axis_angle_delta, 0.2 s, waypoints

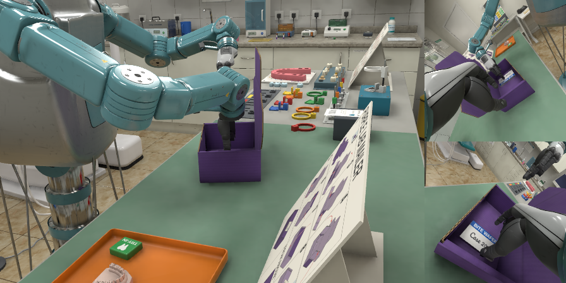R 464 -36 904, 0 0 -100, 5 100 0, 46, tips 15 6 125, 15 91 126, 6 43 73. L 460 185 1011, 0 -21 -98, -2 98 -21, 20, tips 15 -22 125, 15 -72 125, 7 -44 74. Base. Camera 468 -1057 1300, -4 94 -34, 100 3 -5

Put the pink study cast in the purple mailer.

right position: -0.6 -1.4 4.5; rotation: -0.54 0.50 -0.68 0.4; thumb: 0.0 0.1 0.0; index: 0.0 -0.2 0.0; middle: 0.0 0.0 0.1
left position: 0.0 0.0 0.0; gripper: 2.0; thumb: 0.0 0.0 0.0; middle: 0.0 0.0 0.0
base: 0.0 0.0 0.0
